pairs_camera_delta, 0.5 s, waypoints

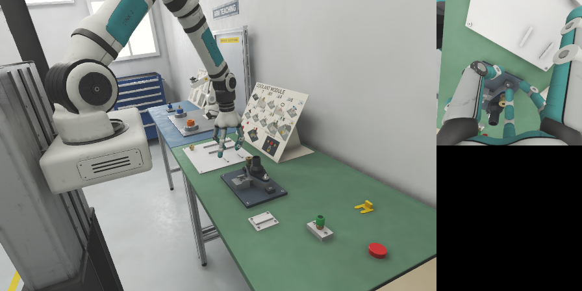R 51 1 1028, 11 91 39, 99 -8 -10, 41, tips 0 -28 147, 113 -37 129, 17 23 147, -16 23 146, -112 -37 130. Base. Camera 515, -11 -91 -40

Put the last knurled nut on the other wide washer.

position x=-125 y=-24 z=+152 rotation rx=+1.0 ry=+4.8 rz=+2.6 thumb thumb_x=+0 thumb_y=+0 thumb_z=+0 index index_x=-1 index_y=+0 index_z=+0 middle middle_x=+0 middle_y=+0 middle_z=+0 ring ring_x=+1 ring_y=-1 ring_z=+0 little little_x=+0 little_y=+0 little_z=+0 | base forward=+0 left=+0 turn_left=+0.0
